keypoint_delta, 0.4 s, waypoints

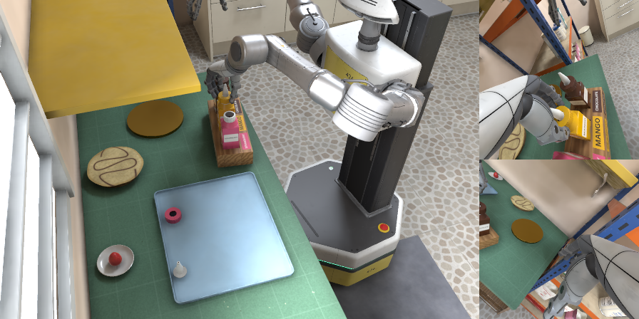R -106 751 1461, 0 100 0, -90 0 -44, 104, tips 9 -10 133, 25 112 135, 7 113 135, -11 113 131. L -44 822 1084, 0 100 -1, 69 -1 -72, 40, tips 14 -23 134, 25 -78 136, 6 -79 136, -11 -73 131. Base. Camera 1815, 0 71 70, 100 0 0

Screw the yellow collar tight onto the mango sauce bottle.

R499500500501500500501501500 L499501498478501506526500501t500497499i499503499m500502499r500501500 B500500500
